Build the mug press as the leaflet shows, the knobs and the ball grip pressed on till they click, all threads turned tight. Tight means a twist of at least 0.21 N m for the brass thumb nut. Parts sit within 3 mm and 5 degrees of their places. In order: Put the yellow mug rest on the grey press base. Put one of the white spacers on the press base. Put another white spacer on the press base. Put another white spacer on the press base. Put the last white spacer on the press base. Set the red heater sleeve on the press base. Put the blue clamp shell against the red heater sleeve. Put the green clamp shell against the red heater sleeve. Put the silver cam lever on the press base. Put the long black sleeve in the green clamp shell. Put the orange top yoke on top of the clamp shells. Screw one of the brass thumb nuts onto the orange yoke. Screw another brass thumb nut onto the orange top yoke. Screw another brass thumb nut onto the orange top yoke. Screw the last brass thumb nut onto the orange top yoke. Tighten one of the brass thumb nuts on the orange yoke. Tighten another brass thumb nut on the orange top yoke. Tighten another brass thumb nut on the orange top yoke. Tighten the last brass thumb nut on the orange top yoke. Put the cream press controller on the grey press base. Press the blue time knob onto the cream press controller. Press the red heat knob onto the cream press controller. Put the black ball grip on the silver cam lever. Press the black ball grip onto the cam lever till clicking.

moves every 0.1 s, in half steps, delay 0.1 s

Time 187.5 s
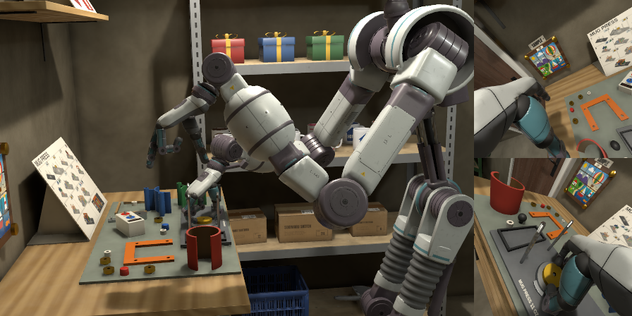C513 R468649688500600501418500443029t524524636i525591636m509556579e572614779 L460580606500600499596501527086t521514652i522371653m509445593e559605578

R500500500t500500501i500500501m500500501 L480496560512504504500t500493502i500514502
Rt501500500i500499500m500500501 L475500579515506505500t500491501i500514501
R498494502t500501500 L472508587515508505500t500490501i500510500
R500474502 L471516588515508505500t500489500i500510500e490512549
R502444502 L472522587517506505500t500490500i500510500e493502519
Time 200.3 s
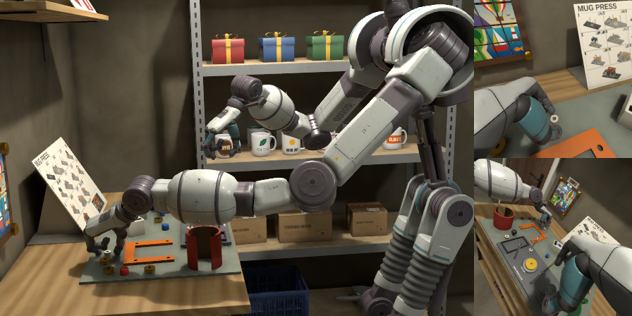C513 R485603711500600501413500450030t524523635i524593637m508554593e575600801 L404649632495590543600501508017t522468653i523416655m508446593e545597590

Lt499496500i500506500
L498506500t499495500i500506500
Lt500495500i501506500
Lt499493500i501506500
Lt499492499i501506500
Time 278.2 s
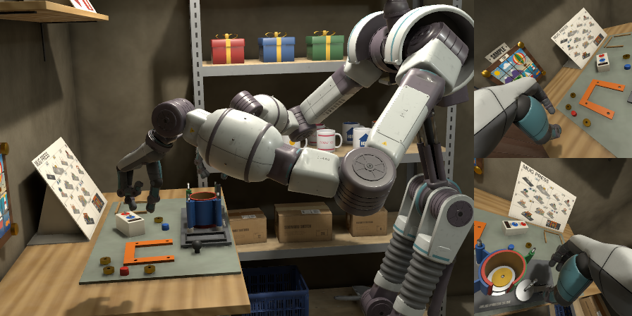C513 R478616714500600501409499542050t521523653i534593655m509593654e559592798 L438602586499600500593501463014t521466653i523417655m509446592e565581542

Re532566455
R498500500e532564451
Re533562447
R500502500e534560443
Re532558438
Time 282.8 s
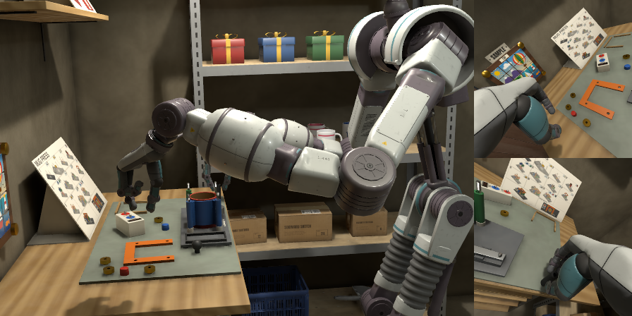C513 R480640761500600501402500518018t522537653i534574655m509576654e611621786 L438602586499600500593501463014t521466653i523417655m509446592e565581542

Rt500504500i500495500m500495500
Rt500504500i500495500m500495500
Rt499500500i500499500m500499500
Rt500504499i499499499m500499499
R500498500t501505499i499499499
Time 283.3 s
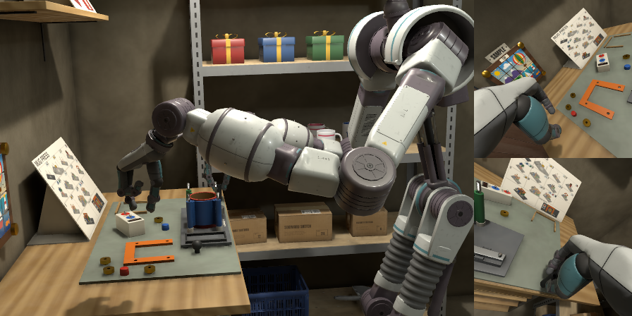C513 R480639761500600501402500518011t521539654i534570655m509572655e611621786 L438602586499600500593501463014t521466653i523417655m509446592e565581542

R500476498t501507499i499497499m500497499
R499448496t501506499
R499416482500502500500
R502400464500504500500
R500398439500506498500
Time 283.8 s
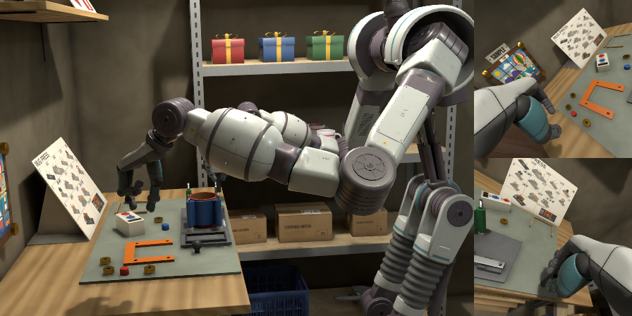C513 R480627759499600501402499519010t522541653i534570655m509572655e607620787 L438602586499600500593501463014t521466653i523417655m509446592e565581542

R499406419500510498500
R500422399500514498500
R502436389500514498500
R502452379500514498500
R501462381500514500500
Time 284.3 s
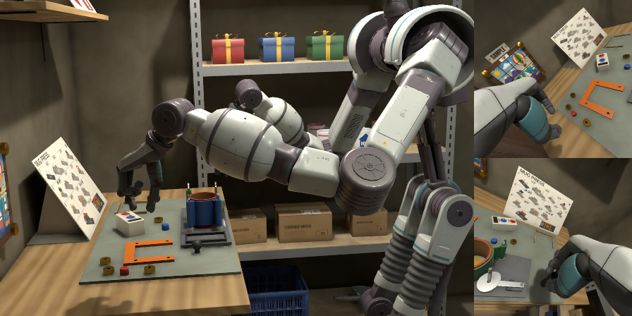C513 R480607736500600501404499529010t522541653i534570655m509572655e587621777 L438602586499600500593501463014t521466653i523417655m509446592e565581542

R502478403500512500500
R501488431500508500500
R500496449500506498500
R500496451498506500500
R500496449498506500500e493522406
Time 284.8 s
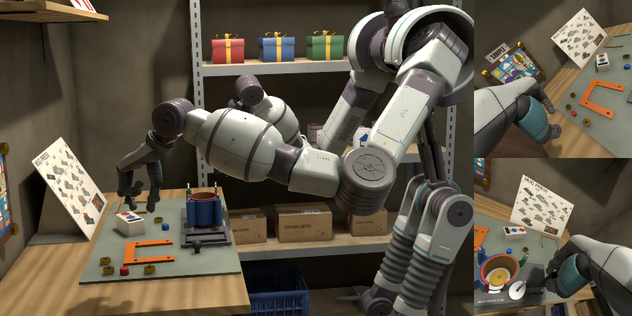C513 R480602715500600501407499538010t522541653i534570655m509572655e573623760 L438602586499600500593501463014t521466653i523417655m509446592e565581542

R499500443500508500500e509532370
R502506441500508498500e512528376
R502504462e507512432
hold
R499500504
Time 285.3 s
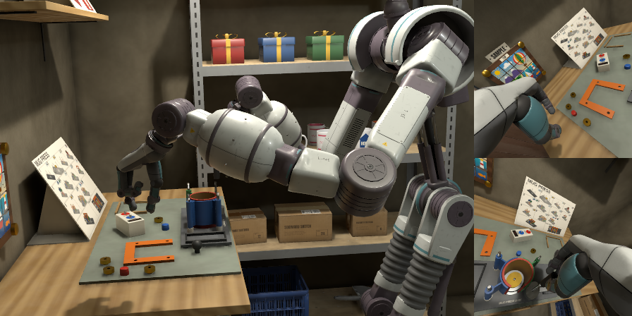C513 R481603703500600501409500542010t522541654i534570655m509571655e574628736 L438603586499600500593501463014t521466653i523417655m509446592e565581541

hold
hold
hold
R501500496
hold
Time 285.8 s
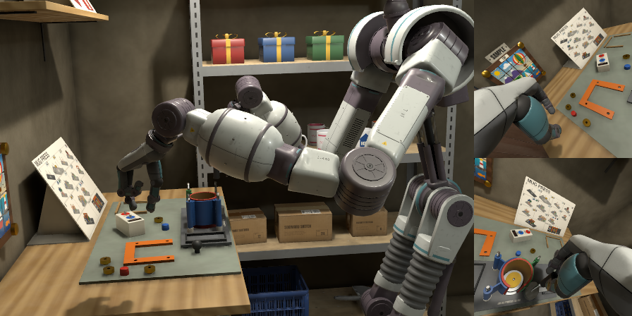C513 R481603703500600500409500542010t522541654i534570655m509571655e574628736 L438602586499600500593501463014t521466653i523417655m509446592e565581542

hold
hold
hold
R498502500
R496504501
R495508503
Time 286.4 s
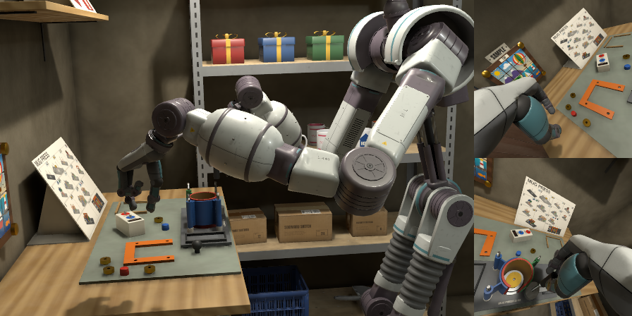C513 R480603703500600500409500542010t522541654i534570655m509571655e574628736 L438602586499600500593501463014t521466653i523417655m509446592e565581542

R495510503
R496512501
R498512500
R500514500
R500520500
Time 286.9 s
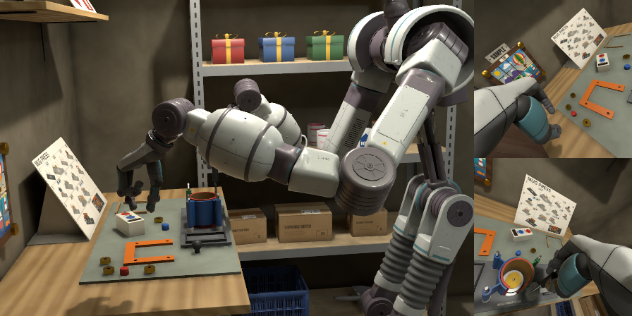C513 R479606704501600500409500542010t522541654i534570655m509571655e576629737 L438602586499600500593501463014t521466653i523417655m509446592e565581542

R500528500502500500500
R500546500
R500560500
R500568500
R500568500e537508534
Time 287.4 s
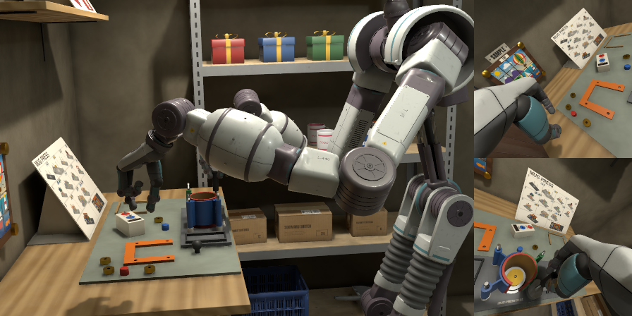C513 R479617704501600501409500542010t522541654i534570655m509571655e584632738 L438602586499600500593501463014t521466653i523417655m509446592e565581542

R500556500e520500552
R500542500e513498543
R500522500
R500508498
hold
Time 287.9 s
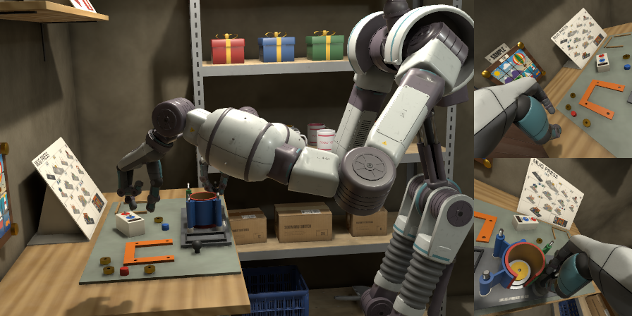C513 R479628704500600502409500542010t522541653i534570655m509571655e587631746 L438602586499600500593501463014t521466653i523417655m509446592e565581542

hold
hold
R500500500 Lt499505501i499493501
Lt499519503i498478502
Lt500535501i499464500
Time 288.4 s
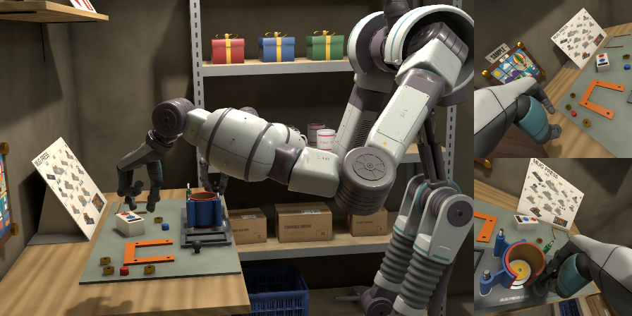C513 R479628704500600501409500542010t521541653i534570655m509572655e587631745 L438602586499600500593501463016t521467653i523416655m509446593e565581542

Lt501539498i500463497
Lt501529496i501476496
Li500489497
hold
hold
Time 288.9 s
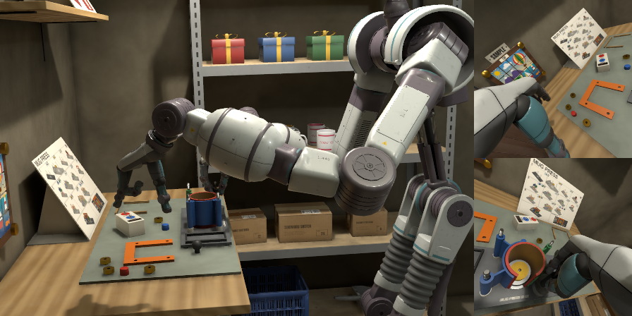C513 R479628704500600501409500542010t521541653i534570655m509572655e587632745 L438602586499600500593501463083t521512652i522371653m508446593e565581542

hold
hold
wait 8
R500498500t501503499i500499500m500498499 L493496529498514500500t500492501i500504501
Rt501500500i500499500m500499500 L488494559498528500500t500489501i500507501
R500496500t500499500i500501500m500501500 L484498583500536500500t500487501i500509500
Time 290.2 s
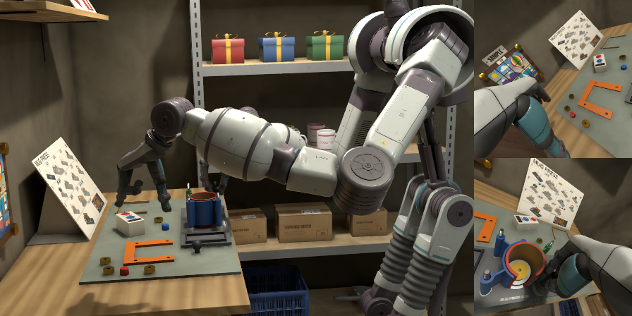C513 R479627704500600502409500542011t522540653i534571655m509572655e587631745 L437601592499600499589500454073t522507653i522380656m508446593e562581544

R500492500t500499500 L484506587500538500500t500489500i500507499
R500470500t500499500i500501500m500501500 L484510587500540500500t500489500i500505498
R502442502500496500500t500499500i500501500m500502500 L484512585500540500500t500489500i500506499
R508408511500488500500t500495500i500506500m500506500 L484516585502538500500t500490497i500508500
R517390521500478500500i500509499m500508499e449478524 L484522585502538498500t501490491i500510496
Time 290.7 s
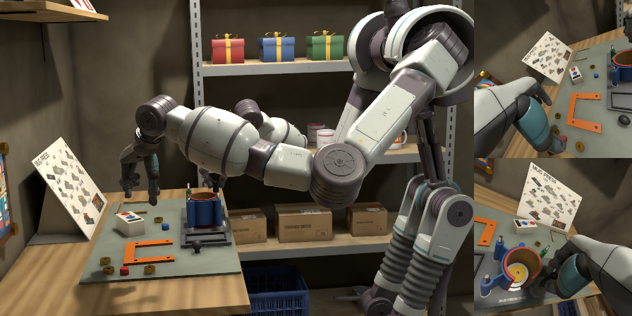C513 R480619704500600501408499540014t521538654i534572655m509574655e584631745 L434604611499600499571500429052t522491653i522390654m508446593e553581553

R525408533498468500500i500507500m500505500e468480545 L484526585500538500500t502489483i501510490
R531444535498464500500t500500499m500502500 L484532583500538500500t502491483i502509485
R522478528500476500500t500501500 L487538579500536500500t501496490i502509485
R508492511500490500500 L488540575500534500500t500497496i501504492
Rt500501500 L487548569500532500500i500499501
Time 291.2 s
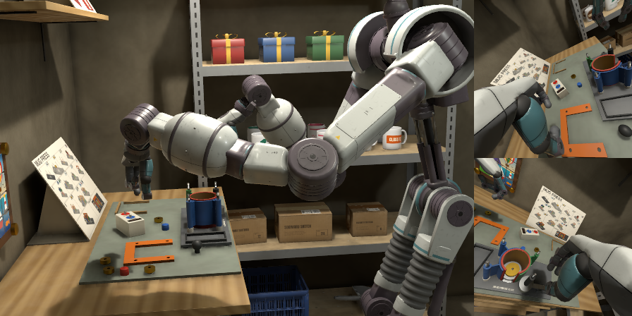C513 R485603711499600501402499518025t521535653i534580655m509580655e579627755 L430613635499600499540500409029t524476634i524408636m508446593e540580571

R498500498 L485558564500530500500t500496499i500500502m500500498
L488566559500526500500t500501500i500501498m500500501
L491568553500524500500t500502502i500500499m500500501
L493574541500520502500t500499499i500503497m500500498
L495578532500514502500t500500499i500501499m500500501
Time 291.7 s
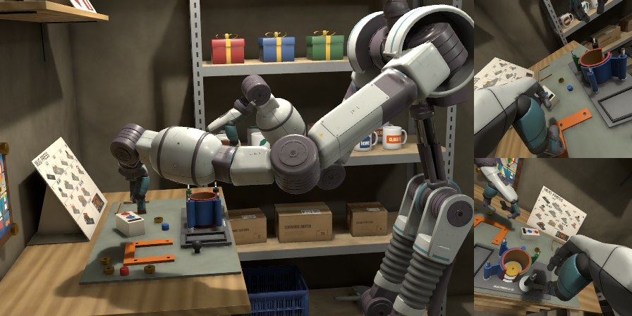C513 R485603711499600501402499518024t521536653i534580655m509580655e579627755 L426630649499600500518500402028t524475634i524408637m508446592e533581587

R500500498 L497580518500508500500t500499500i500501500m500500499
L498572510500504500500t500501500i500500499m500500501
L499544504i500500499
L500516502m500500501
L500500500
